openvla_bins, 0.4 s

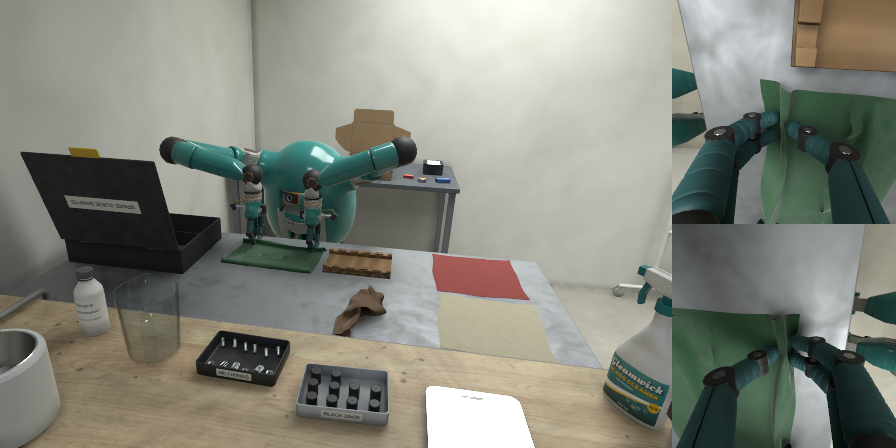R -287 54 1525, -3 93 36, 16 -35 92, 10, tips 0 -14 145, 12 14 146, -12 12 146. L -82 79 1478, -4 94 35, -16 34 -93, 9, tips 0 11 146, 12 -14 146, -12 -15 146. Base. Camera 621, 3 -93 -36

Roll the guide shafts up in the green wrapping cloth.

127 129 125 128 128 128 0 128 132 128 128 125 128 128 124 128 127 129 124 128 128 128 0 128 123 127 128 132 128 128 132 128 128 128 128
